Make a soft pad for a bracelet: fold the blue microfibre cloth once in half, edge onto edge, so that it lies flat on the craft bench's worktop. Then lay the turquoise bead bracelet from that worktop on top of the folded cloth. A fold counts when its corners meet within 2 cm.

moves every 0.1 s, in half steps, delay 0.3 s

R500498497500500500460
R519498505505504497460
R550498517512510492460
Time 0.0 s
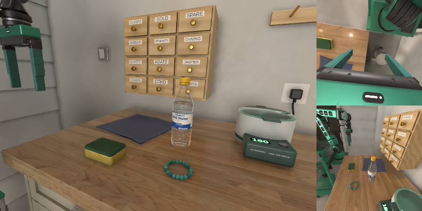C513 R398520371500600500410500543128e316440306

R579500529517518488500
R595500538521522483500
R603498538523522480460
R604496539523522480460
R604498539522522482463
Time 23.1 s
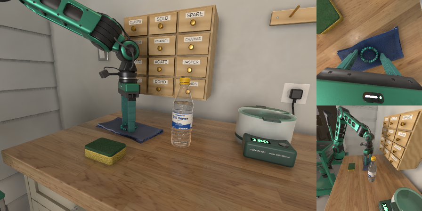C513 R473558392500600500458500591088e384441363

R498492499
R500476497
R499456494
R494434488
R487420477
R483418464
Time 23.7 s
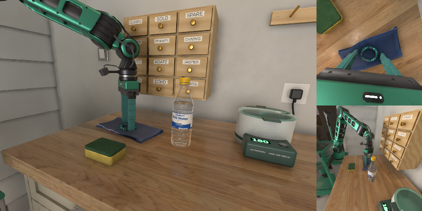C513 R473555392500600500458500591088e383441363

R478420454
R477430451
R477438451
R481450459
R482458465
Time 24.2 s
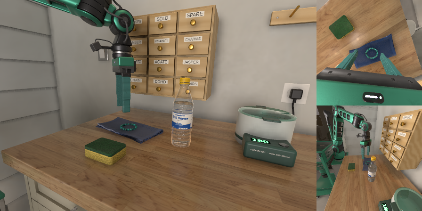C513 R469535384500600500458500591088e375437355

R489476478
hold
hold
hold
hold
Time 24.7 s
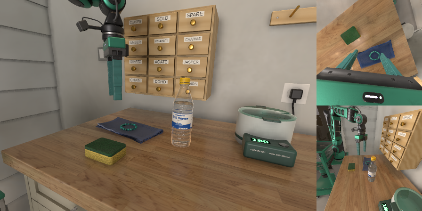C513 R466525376500600500458500591088e367434348

hold
hold
hold
hold
hold
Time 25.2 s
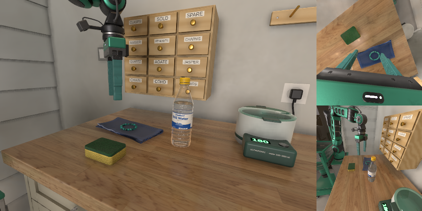C513 R466526376500600500458500591088e367434348

hold
hold
hold
hold
hold
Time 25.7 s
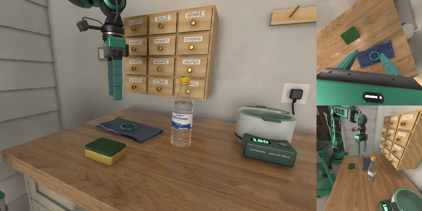C513 R466526376500600500458500591088e367434348

done
